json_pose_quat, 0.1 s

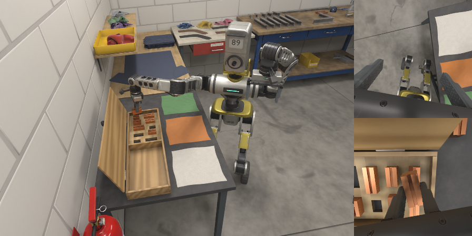R 276 -588 931, 6 -9 -99, -78 -62 1, 28. L 444 138 1228, 0 0 -100, 0 -100 0, 110. Base. Camera 1338 53 1793, -74 -26 -62, -29 96 -5
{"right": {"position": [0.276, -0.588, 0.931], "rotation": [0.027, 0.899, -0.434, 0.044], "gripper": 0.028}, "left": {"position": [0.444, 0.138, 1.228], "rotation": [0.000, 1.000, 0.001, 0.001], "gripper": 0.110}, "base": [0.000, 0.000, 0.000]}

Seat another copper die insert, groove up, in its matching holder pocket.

{"right": {"position": [0.316, -0.570, 0.933], "rotation": [0.025, 0.886, -0.461, 0.046], "gripper": 0.000}, "left": {"position": [0.444, 0.139, 1.227]}}
